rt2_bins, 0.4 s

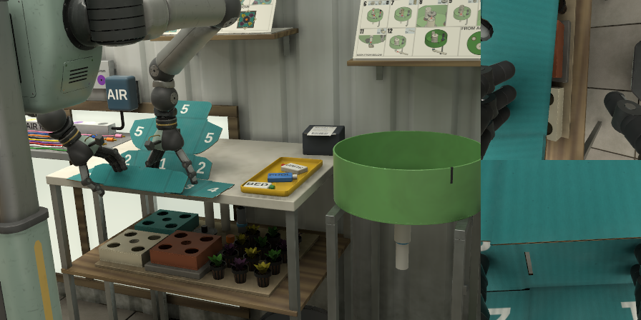R 468 -62 837, 0 1 -100, 1 100 1, 126, tips 0 -76 145, 23 74 147, 0 74 147, -23 74 147. L 352 71 855, 39 -41 -83, -90 1 -43, 80, tips 0 49 145, 23 -48 146, 0 -48 146, -23 -55 146. Base. Camera -975 -1035 1371, 85 44 -28, 44 -89 -6

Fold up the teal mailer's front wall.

0 128 128 128 128 128 128 19 128 128 128 128 127 127 128 128 128 128 128 128 79 134 135 121 134 125 92 128 128 128 128 128 128 128 128 128 128 133 128 128 128 128
